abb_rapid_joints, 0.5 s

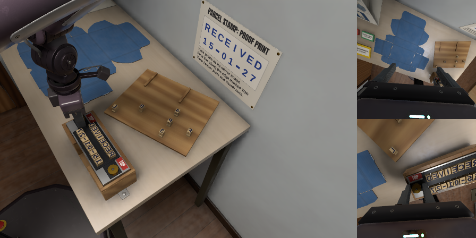R joints 105 15 -130 124 -52 -6 -141, 311 -70 90, 0 0 -100, -46 -89 0, 31. L joints 134 13 -133 72 -77 49 143, 571 154 395, 0 0 -100, 9 -100 0, 110. Torso joints 785. Base. Camera 145 -501 635, 51 34 -79, 64 -76 8
T_ROB_R: MoveAbsJ [105.4,15.1,-130.0,124.1,-52.0,-6.5,-140.8], vmax, fine, tool0;
T_ROB_R: g_MoveTo 30.9;
T_ROB_L: MoveAbsJ [134.2,13.2,-133.0,72.0,-77.2,49.4,142.8], vmax, fine, tool0;
T_ROB_L: g_MoveTo 110.0;
Set_torso [785.0];
Set_base [0.0,0.0,0.0];

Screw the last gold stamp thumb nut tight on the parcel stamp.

T_ROB_R: MoveAbsJ [106.6,13.9,-131.3,124.1,-50.2,-5.9,-153.8], vmax, fine, tool0;
T_ROB_R: g_MoveTo 0.0;
Set_base [0.1,0.0,0.0];
